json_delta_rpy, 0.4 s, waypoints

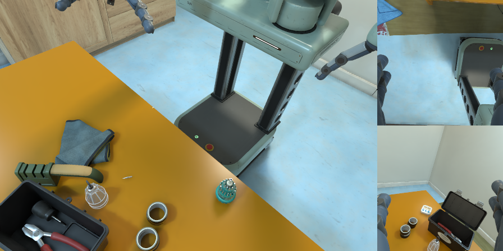R 640 61 414, 65 76 -8, 73 -59 35, 126, tips 0 -75 146, 12 74 147, -12 74 147. L 366 456 325, 0 0 -100, 0 -100 0, 126, tips 0 75 145, 12 -74 147, -12 -74 147. Camera 846 456 629, -47 -42 -78, -71 71 5

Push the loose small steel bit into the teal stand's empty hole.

{"right": {"position": {"x": 0.1, "y": 0.0, "z": -62.1}}, "left": {"position": {"x": 0.2, "y": -0.3, "z": -62.0}}}
